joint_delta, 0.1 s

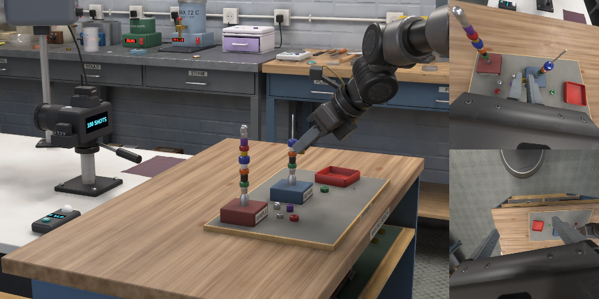R joints 161 1 -141 102 -26 60 -166, 450 -82 387, 0 0 -100, 0 100 0, 110. L joints 102 33 -112 96 -40 -22 -51, 703 182 146, 67 -23 -71, -33 -95 0, 11. Torso joints 755. Camera 485 1609 517, 25 -94 -25, -97 -25 -1

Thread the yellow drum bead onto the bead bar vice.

R501500500500500500500500 L548469517480448540539496
